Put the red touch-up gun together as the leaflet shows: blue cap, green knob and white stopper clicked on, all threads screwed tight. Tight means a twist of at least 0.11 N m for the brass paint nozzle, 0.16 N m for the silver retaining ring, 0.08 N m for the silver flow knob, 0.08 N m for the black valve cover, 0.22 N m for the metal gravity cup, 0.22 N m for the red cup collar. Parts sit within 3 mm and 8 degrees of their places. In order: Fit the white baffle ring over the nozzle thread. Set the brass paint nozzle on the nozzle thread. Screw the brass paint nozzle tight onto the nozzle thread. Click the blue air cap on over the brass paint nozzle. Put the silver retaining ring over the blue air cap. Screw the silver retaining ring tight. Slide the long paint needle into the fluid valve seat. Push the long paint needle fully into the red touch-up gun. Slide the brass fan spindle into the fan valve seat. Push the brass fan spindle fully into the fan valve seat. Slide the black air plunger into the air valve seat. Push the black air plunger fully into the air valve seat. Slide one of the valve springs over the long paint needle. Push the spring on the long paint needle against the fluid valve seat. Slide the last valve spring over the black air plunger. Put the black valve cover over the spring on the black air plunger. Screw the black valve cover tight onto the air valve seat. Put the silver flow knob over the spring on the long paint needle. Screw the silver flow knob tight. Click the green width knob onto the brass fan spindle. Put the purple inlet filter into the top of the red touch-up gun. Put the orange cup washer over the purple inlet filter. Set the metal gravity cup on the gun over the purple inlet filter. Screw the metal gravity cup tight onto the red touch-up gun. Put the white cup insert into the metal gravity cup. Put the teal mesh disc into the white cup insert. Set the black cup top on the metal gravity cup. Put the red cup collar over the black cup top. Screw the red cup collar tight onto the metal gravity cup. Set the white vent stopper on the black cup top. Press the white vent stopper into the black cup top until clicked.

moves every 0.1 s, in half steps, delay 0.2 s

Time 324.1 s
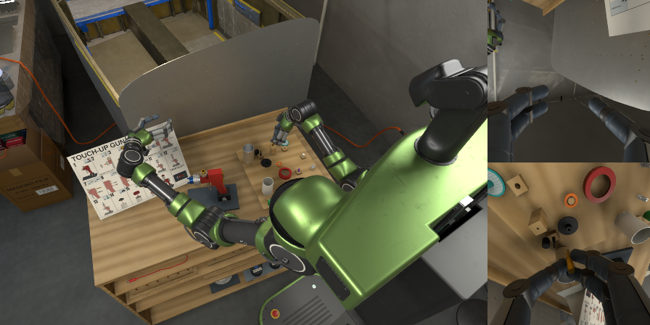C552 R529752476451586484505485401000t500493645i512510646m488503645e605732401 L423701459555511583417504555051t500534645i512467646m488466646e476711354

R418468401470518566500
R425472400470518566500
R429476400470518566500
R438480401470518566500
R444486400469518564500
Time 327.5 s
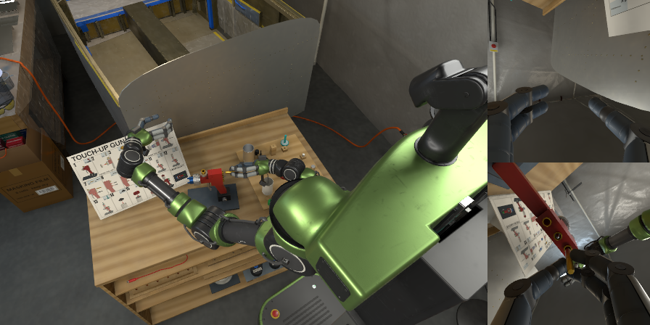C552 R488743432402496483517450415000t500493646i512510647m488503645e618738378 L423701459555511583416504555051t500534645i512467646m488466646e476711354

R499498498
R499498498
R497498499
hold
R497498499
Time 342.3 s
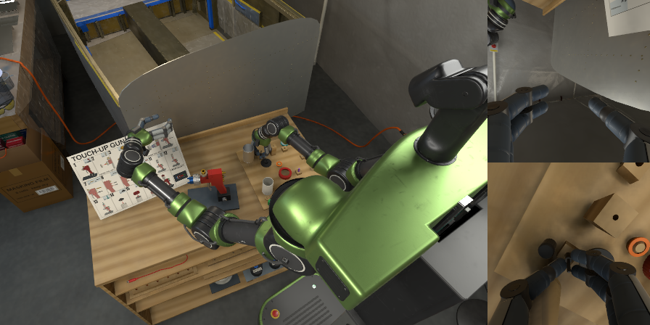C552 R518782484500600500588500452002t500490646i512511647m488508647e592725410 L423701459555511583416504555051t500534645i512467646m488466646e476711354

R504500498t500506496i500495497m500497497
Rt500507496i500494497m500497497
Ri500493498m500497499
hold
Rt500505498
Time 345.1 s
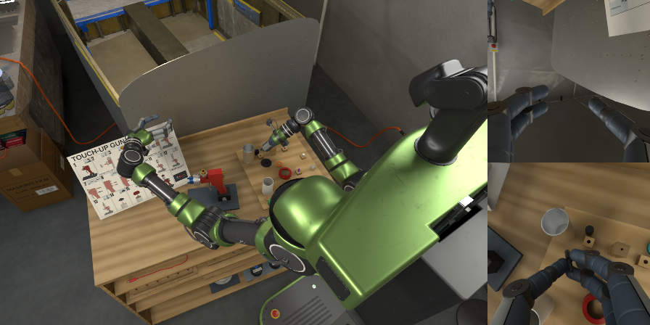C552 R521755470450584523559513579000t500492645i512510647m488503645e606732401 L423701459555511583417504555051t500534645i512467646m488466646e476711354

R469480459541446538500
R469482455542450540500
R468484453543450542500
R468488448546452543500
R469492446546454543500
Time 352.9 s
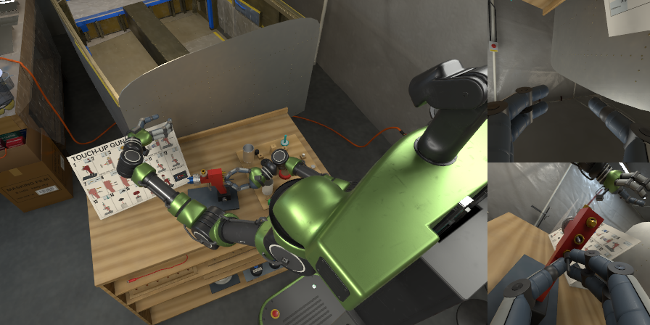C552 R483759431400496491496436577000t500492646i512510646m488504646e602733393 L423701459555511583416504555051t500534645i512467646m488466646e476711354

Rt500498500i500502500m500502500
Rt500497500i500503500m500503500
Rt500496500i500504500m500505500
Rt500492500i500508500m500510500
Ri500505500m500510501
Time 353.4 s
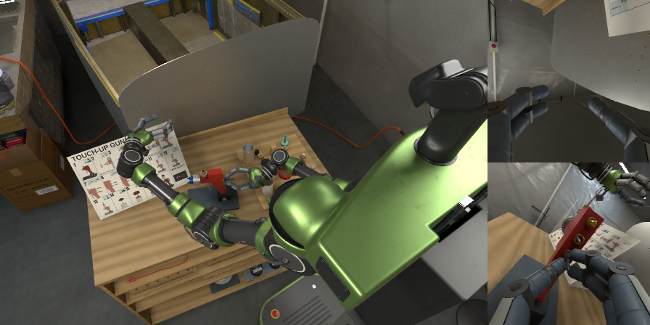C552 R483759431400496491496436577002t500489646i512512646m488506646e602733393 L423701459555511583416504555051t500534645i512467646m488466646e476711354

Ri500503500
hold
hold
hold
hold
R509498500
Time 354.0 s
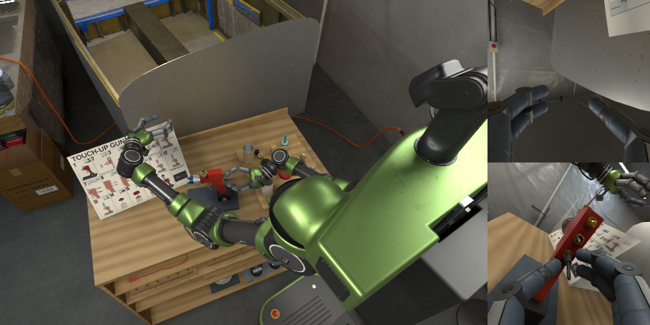C552 R483759431400496491496436577018t500482646i512517646m488516647e602733393 L423701459555511583416504555051t500534645i512467646m488466646e476711354

R518498501
R530498504
R542498505
R548500505
R548500505
R538494507500498500500
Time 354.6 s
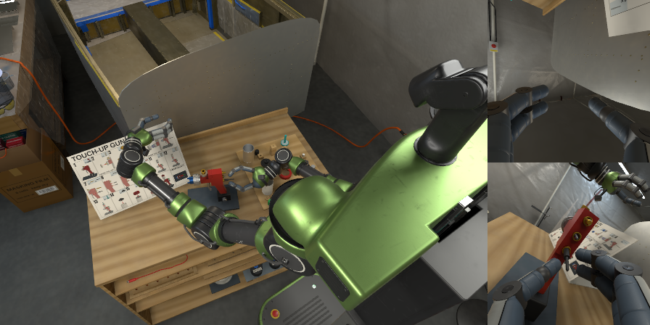C552 R488759432400496491496436577018t500482646i512517646m488516647e605734391 L423701459555511583417504555051t500534645i512467646m488466646e476711354

R522484510501496497500
R508476514500494496500
R502474514501492493500
R500480511
hold
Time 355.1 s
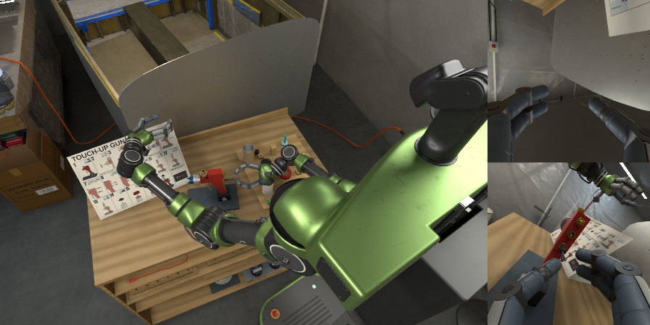C552 R493756434401498488492436576018t500482646i512517646m488516647e607735392 L423701459555511583416504555051t500534645i512467646m488466646e476711354

R503494501
hold
hold
hold
R502498499
R497498499
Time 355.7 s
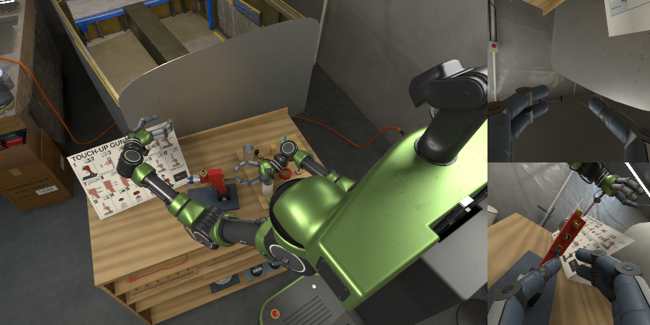C552 R493755435401500487490436576018t500482646i512517646m488516647e606734393 L423701459555511583416504555051t500534645i512467646m488466646e476711354

R492498497
R489498496
R489498496
R488498497
R504498500
Rt500499500
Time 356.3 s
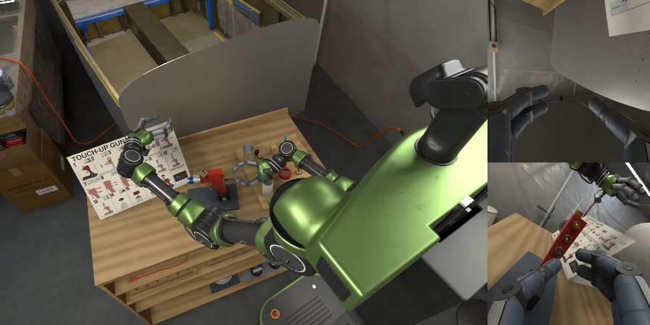C552 R491754434401500487490436576017t500482646i512517646m488516647e605734393 L423701459555511583417504555051t500534645i512467646m488466646e476711354

R507500501
hold
hold
hold
R509498500
R512498501
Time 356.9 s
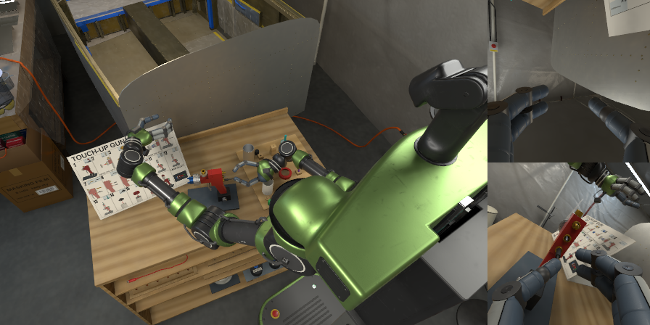C552 R491754434401500487490436576018t500482645i512517646m488516647e605734393 L423701459555511583416504555051t500534645i512467646m488466646e476711354

R512500501
hold
hold
hold
R502496499500498500500
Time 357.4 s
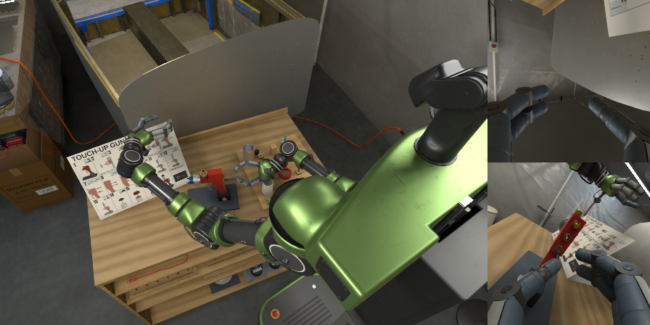C552 R493755435401500487490436576018t500482645i512517646m488516647e606734393 L423701459555511583416504555051t500534645i512467646m488466646e476711354

R502494499
hold
hold
R502498499
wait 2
R501498497
R497498497
R492498497
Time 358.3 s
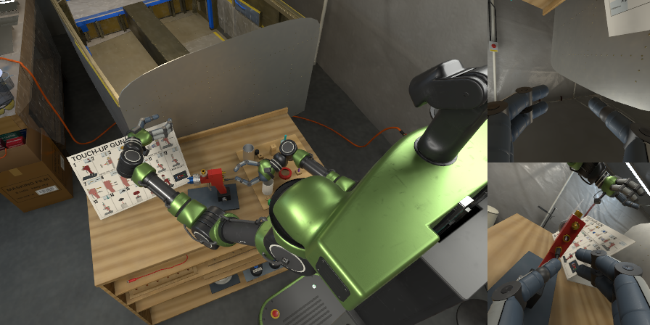C552 R493754435401500486489436576018t500482645i512517646m488516647e605734393 L423701459555511583416504555051t500534645i512467646m488466646e476711354

R489498496
R488498497
R488498497t500501500
R488498499
R504498500
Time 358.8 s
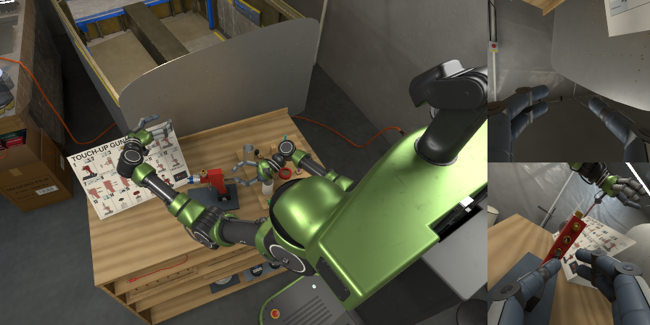C552 R490754434401500486489436576018t500482645i512517646m488516647e604734394 L423701459555511583416504555051t500534645i512467646m488466646e476711354

R507500501
Rt500499500
hold
hold
hold
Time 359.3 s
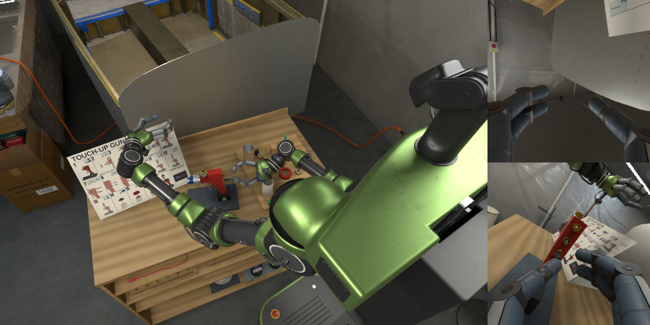C552 R490754434401500486489436576017t500482645i512517646m488516647e604734394 L423701459555511583416504555051t500534645i512467646m488466646e476711354

R510500502
R514500502
R519498503
R518498501t500500501
hold
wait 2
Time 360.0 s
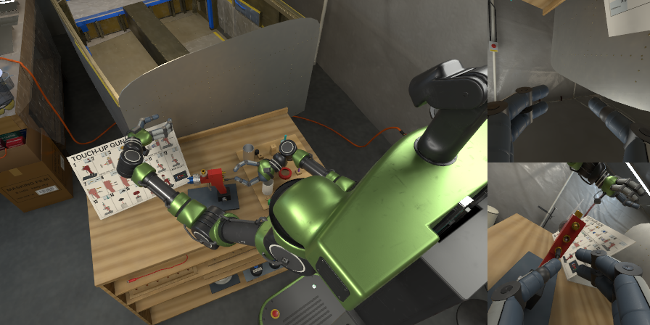C552 R493754435401500486489436576018t500482646i512517646m488516647e606734393 L423701459555511583417504555051t500534645i512467646m488466646e476711354

Rt500500499
hold
hold
R501500502
R499500503
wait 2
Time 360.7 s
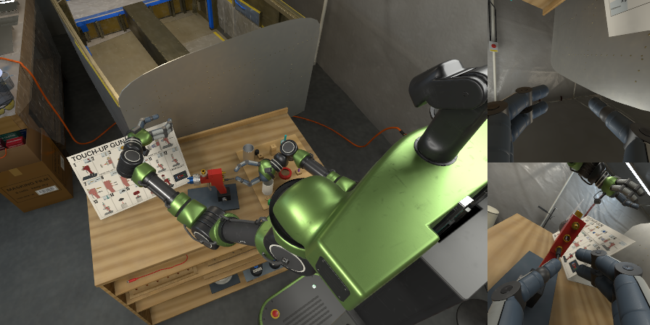C552 R493754435401500486489436576018t500482645i512517646m488516647e606734393 L423701459555511583416504555051t500534645i512467646m488466646e476711354

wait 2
R498500496
R494500496
R489500496
R489498496
R489498496
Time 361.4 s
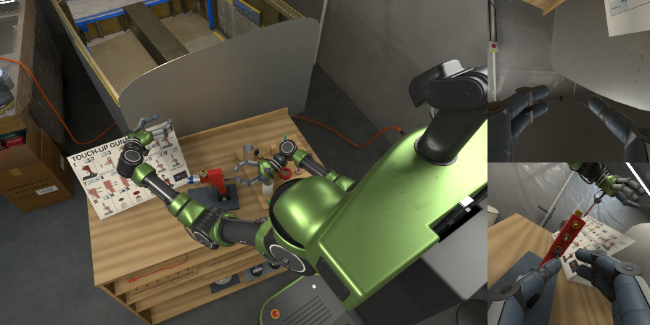C552 R492754435401500486489436576018t500482645i512517646m488516647e605734394 L423701459555511583416504555051t500534645i512467646m488466646e476711354

R488498497
R486498498t500500501
R503500501
Rt500499501
Rt500499501
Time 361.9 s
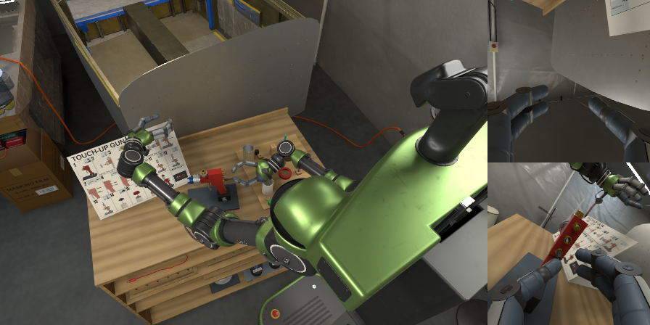C552 R490754434401500486489436576017t500483645i512517646m488516647e604733394 L423701459555511583417504555051t500534645i512467646m488466646e476711354

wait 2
R503500501
R503500501
R508500503
R512500503
R517500503t500500499
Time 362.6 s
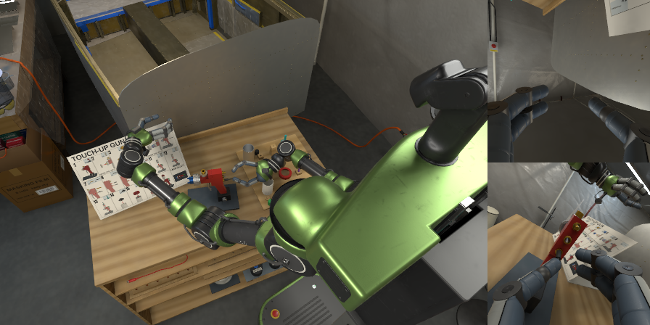C552 R490754434401500486489436576018t500482646i512517646m488516647e604734394 L423701459555511583416504555051t500534645i512467646m488466646e476711354

R516498502
R513498501
hold
hold
hold
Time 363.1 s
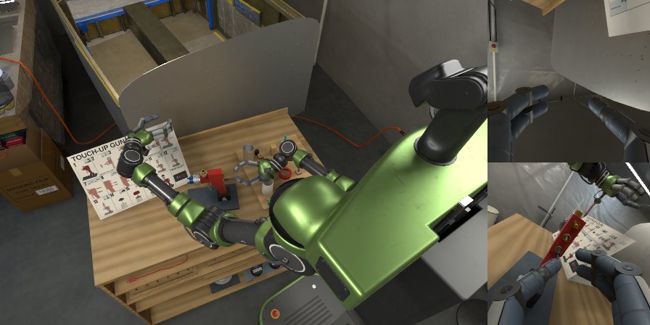C552 R493754435401500486489436576018t500482645i512517646m488516647e606734393 L423701459555511583417504555051t500534645i512467646m488466646e476711354

R501496497
R499494498
hold
hold
hold
hold
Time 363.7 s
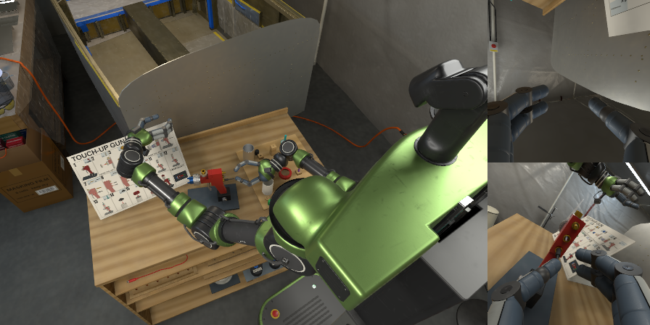C552 R493754435401500486489436576018t500482645i512517646m488516647e606734393 L423701459555511583416504555051t500534645i512467646m488466646e476711354

R498498496
R494498496
R491498495
R489498496
R489500496
R489500496
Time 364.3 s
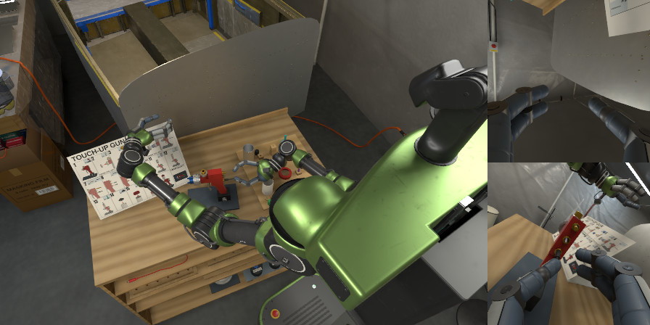C552 R491754434401500486489436576018t500482645i512517646m488516647e605734393 L423701459555511583416504555051t500534645i512467646m488466646e476711354

R490498498
R488498499
R488498499t500500501
R488500499
R488500499
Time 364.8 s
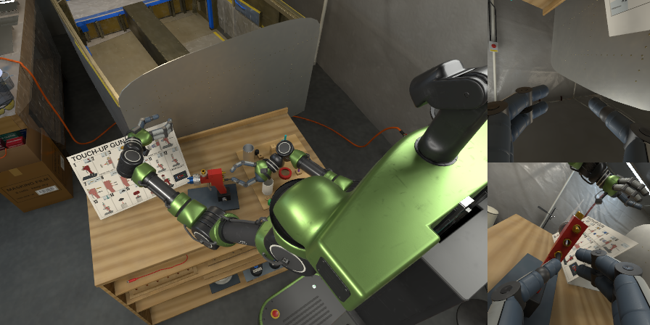C552 R488754434401500486489436576018t500482645i512517646m488516647e603733394 L423701459555511583416504555051t500534645i512467646m488466646e476711354

R488500497
R504500500
R510500502
hold
hold
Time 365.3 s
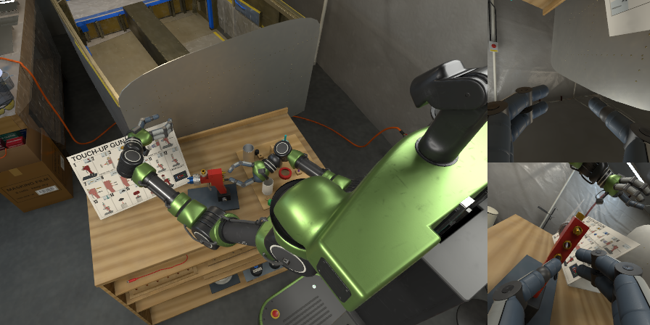C552 R487754433401500486489436576018t500482646i512517646m488516647e602733395 L423701459555511583416504555051t500534645i512467646m488466646e476711354

hold
Rt500501499
R509500500
R516500502
R523500503
R528500505
R528500505
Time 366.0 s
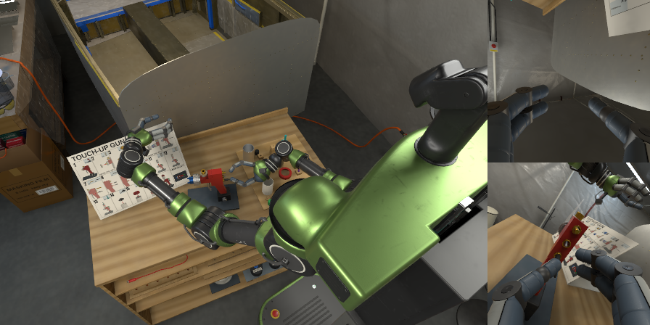C552 R489754434401500486489436576017t500482645i512517646m488516647e604734394 L423701459555511583416504555051t500534645i512467646m488466646e476711354

R526500504
R520498500
hold
hold
hold
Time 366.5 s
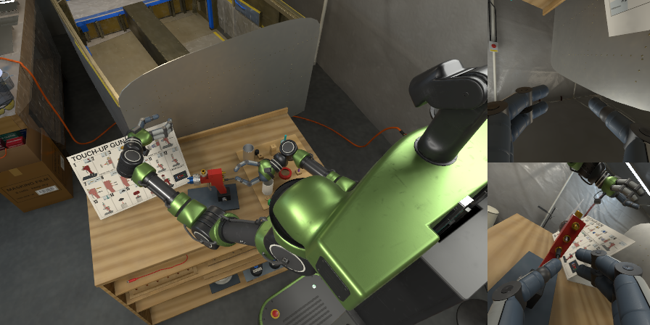C552 R493754435401500486489436576017t500482645i512517646m488516647e606734393 L423701459555511583417504555051t500534645i512467646m488466646e476711354

hold
R502504505
R504508509
hold
hold
R503500501
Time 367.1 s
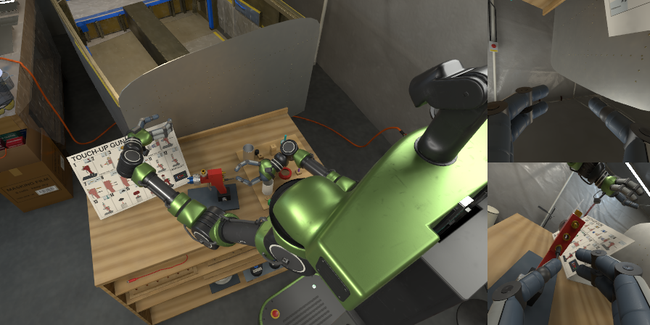C552 R494755436401500486489436576017t500482645i512517646m488516647e606734393 L423701459555511583416504555051t500534645i512467646m488466646e476711354

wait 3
R499498498
R497498497
R494498496
R495498498
R495498498
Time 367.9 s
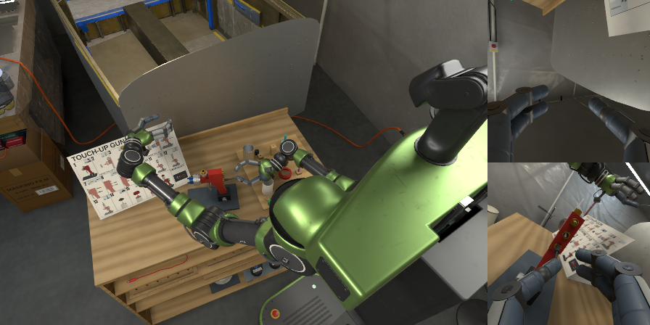C552 R493755436401500486489436576017t500482645i512517646m488516647e605734394 L423701459555511583416504555051t500534645i512467646m488466646e476711354

R497496497
R498496496
R498496496
R498496495
R498494495
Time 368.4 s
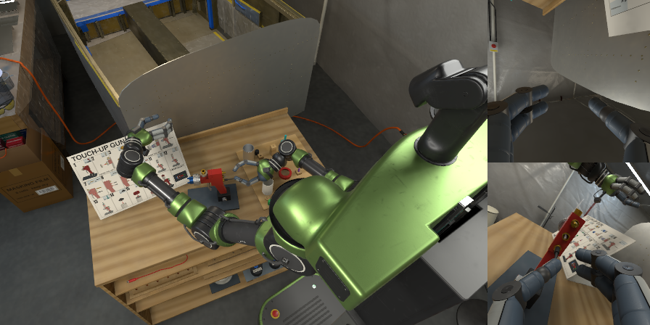C552 R491755435401500486489436576017t500482645i512517646m488516647e605734394 L423701459555511583416504555051t500534645i512467646m488466646e476711354

R496494495
R496496495
R494496496
R493498494
R491496495
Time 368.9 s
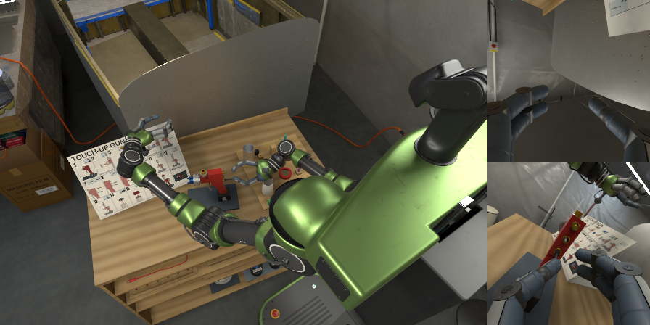C552 R490754434401500486489436576017t500482645i512517646m488516647e604734394 L423701459555511583416504555051t500534645i512467646m488466646e476711354

R489498496
R490498498
R490498498
R490498498
R489498496
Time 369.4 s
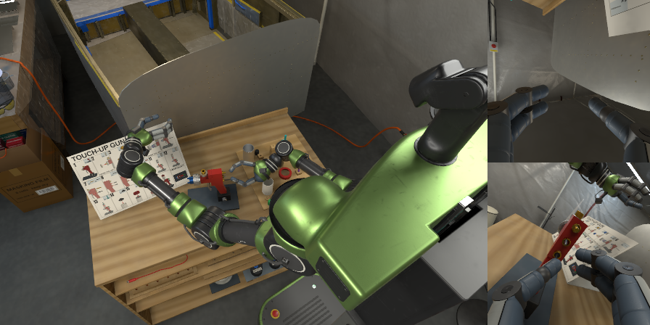C552 R487754434401500486489436576017t500482645i512517646m488516647e603733395 L423701459555511583416504555051t500534645i512467646m488466646e476711354

R489498496
R489498496
R490498498
R490498498
R493498499
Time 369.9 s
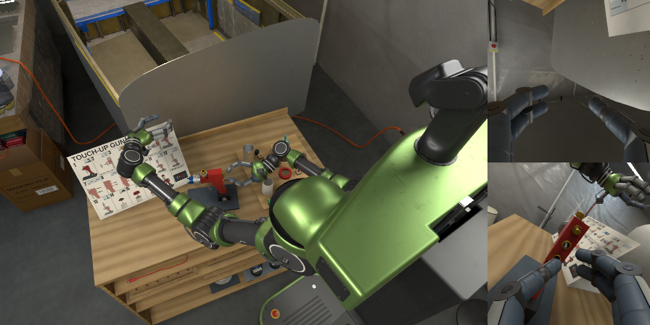C552 R485754433401500486489436576017t500482645i512517646m488516647e601733395 L423701459555511583416504555051t500534645i512467646m488466646e476711354

R504498498
Rt500498501
R504498498
hold
hold
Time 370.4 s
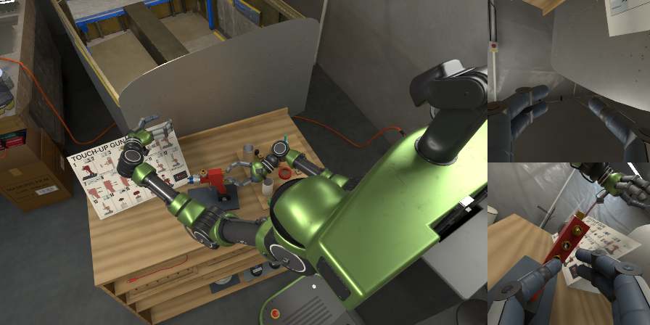C552 R484754433401500486489436576017t500482645i512517646m488516647e601732395 L423701459555511583416504555051t500534645i512467646m488466646e476711354

hold
hold
R526498504
R552496508503500501500t500503499i500498499m500497499
R571492512512496501500t500506498i500496499m500496499
R573484511526488504500t500506498i500496499m500495499
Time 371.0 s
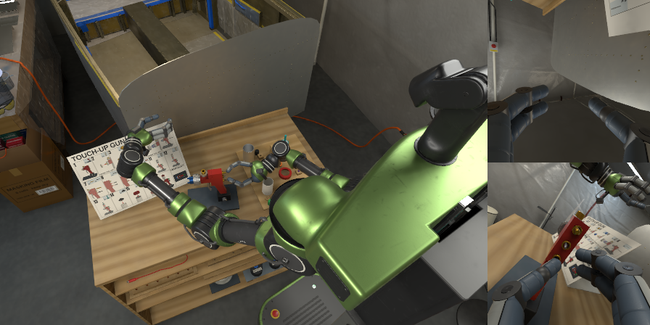C552 R487754434401500486489436576017t500482645i512517646m488516647e603733395 L422701459555511583416504555051t500534645i512467646m488466646e476711354

R562478512542480505500t500499501i500500501m500501501
R552476508554474504500
R541480504563468503500m500503501
R538484501566466501500
R536490497567464498500
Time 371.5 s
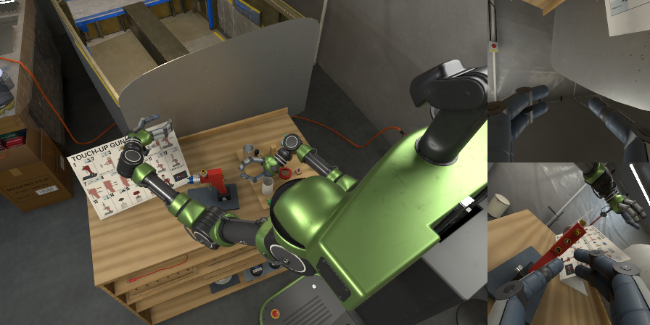C552 R500750436404504473482416552014t500484645i512515647m488515647e607734394 L423701459555511583416504555051t500534645i512467646m488466646e476711354

R537496494566462497500
R536500493566462495500
R536506493563460494500
R536510493562460492500
R538512492563458489500
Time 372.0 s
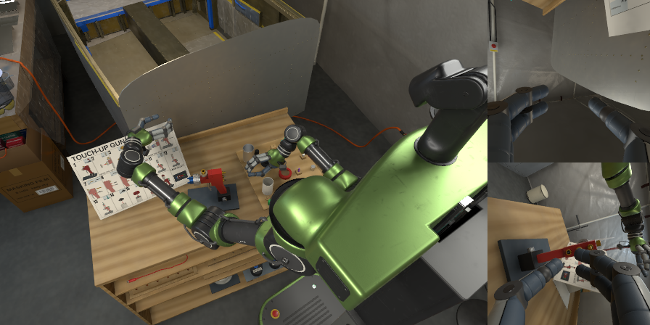C552 R507750434414523454473404501015t500484646i512515647m488516647e606734395 L423701459555511583416504555051t500534645i512467646m488466646e476711354

R540514491562458487500
R542516492561458484500
R542518492558456483500
R543518494557456481500
R544518496556456479500
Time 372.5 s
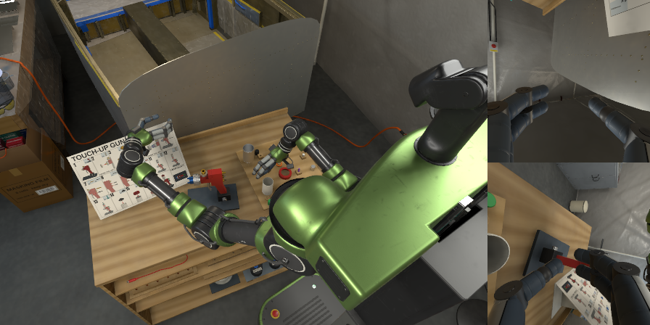C552 R515754433433553448472417452015t500483646i512515647m488516647e605734393 L423701459555511583417504555051t500534645i512467646m488466646e476711354

R544516496557456477500
R546514495557454475500
R546514495556454473500
R547512497554454474500
R547510497553454472500
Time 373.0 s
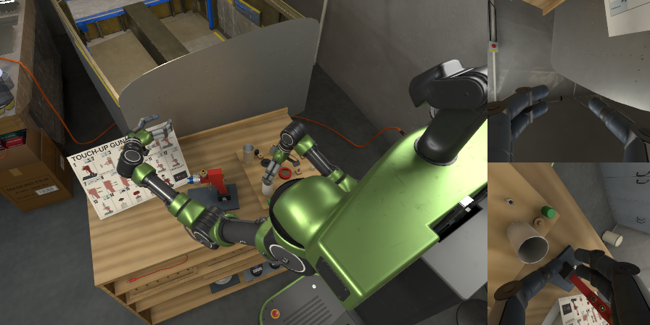C552 R525759432461582458483449416015t500483646i512515647m488516647e606735389 L423701459555511583417504555051t500534645i512467646m488466646e476711354

R545508497553454472500
R544508496552456470500
R540512495551458471500
R535520495545460473500
R524542496533470481500
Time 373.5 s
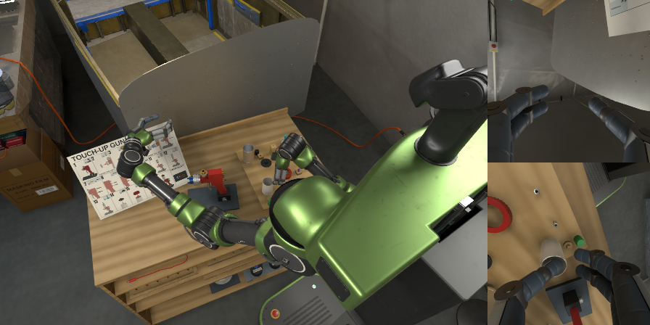C552 R534761432490598485506486401015t500483646i512515647m488516647e610736382 L423701459555511583417504555051t500534645i512467646m488466646e476711354

R514562498521482488500
R508568499
R504558500
R504536498
hold
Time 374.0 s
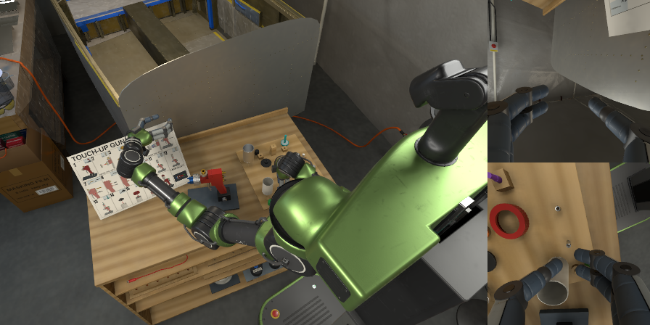C552 R538772433500600500519500402015t500483646i512515647m488516647e616737378 L423701459555511583416504555051t500534645i512467646m488466646e476711354

hold
hold
hold
R502510499500498500500
R502522499
R504532498
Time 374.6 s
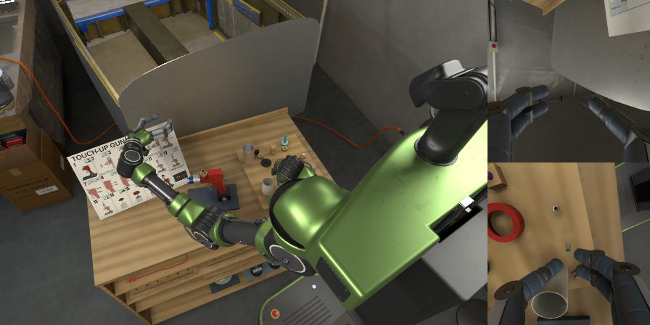C552 R538774432500600500519500402015t500483646i512515647m488516647e617737377 L423701459555511583416504555051t500534645i512467646m488466646e476711354

R504532498
R504530498501500502500
R502526499
R502520499
R502514499
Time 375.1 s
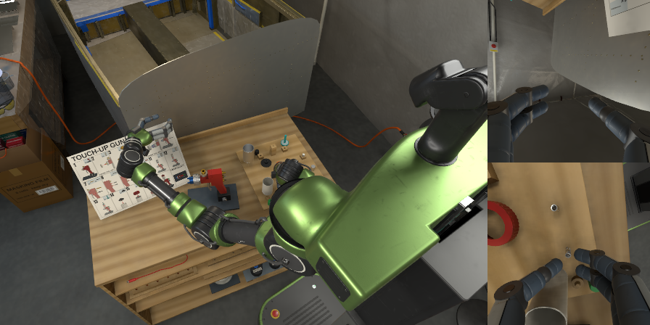C552 R538781432500600500520500402015t500483646i512515647m488516647e618738377 L423701459555511583416504555051t500534645i512467646m488466646e476711354

hold
hold
R502500499
hold
hold
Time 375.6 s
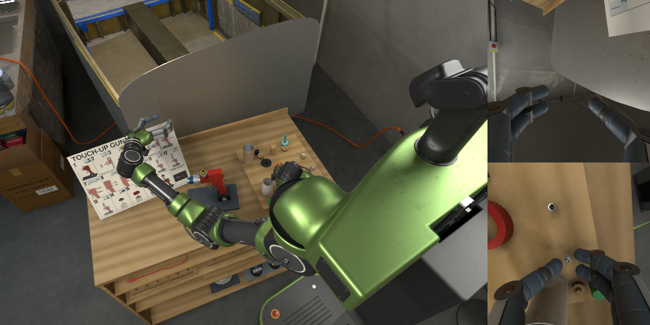C552 R538783432500600500520500402015t500483646i512515647m488516647e619738377 L423701459555511583416504555051t500534645i512467646m488466646e476711354

Rt500505500i500495500m500494500
hold
Rt500506500i500494500m500494500
Rt500506500i500494500m500494500
Rt500506500i500494500m500494500
Rt500501499i500498499m500498499
Rt500503498i500496498m500498498
